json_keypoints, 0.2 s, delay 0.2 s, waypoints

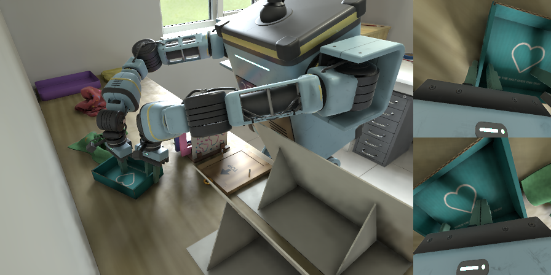R 540 -206 814, -1 -1 -100, 30 -95 1, 0. L 461 -105 818, 13 8 -99, 52 -85 0, 21. Base. Camera 594 631 1434, -36 -76 -54, -89 45 -4
{"right": {"points": [540.4, -204.8, 933.7, 536.6, -196.5, 813.7, 542.6, -215.6, 813.8]}, "left": {"points": [445.5, -114.5, 936.2, 471.3, -122.2, 817.5, 449.9, -87.4, 817.6]}, "base": [0.0, 0.0, 0.000]}

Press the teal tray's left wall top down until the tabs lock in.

{"right": {"points": [540.6, -206.5, 919.9, 534.9, -196.0, 799.8, 542.4, -219.8, 800.0]}, "left": {"points": [449.9, -113.9, 937.1, 475.3, -121.2, 818.3, 453.6, -86.7, 818.5]}, "base": [0.1, 0.1, 0.000]}
